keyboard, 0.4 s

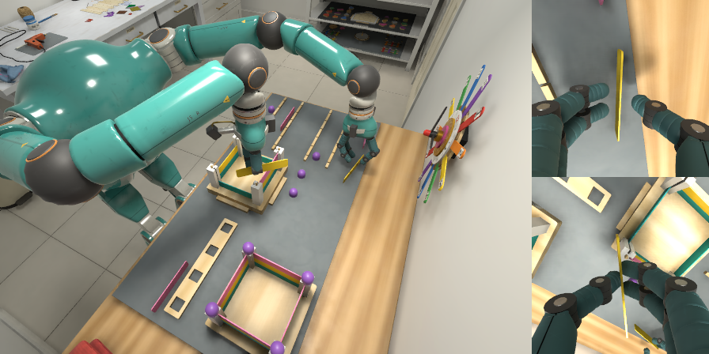R -36 462 389, 1 100 -1, -21 1 98, 0, tips 0 -6 145, 12 7 147, -12 8 146. L 250 593 529, 14 98 -13, 75 -19 -63, 22, tips 0 20 145, 12 -19 146, -12 -19 147. Camera 651, -2 79 61, 100 3 0

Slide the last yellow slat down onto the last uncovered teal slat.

R> a36 f8 w21 i2 e16
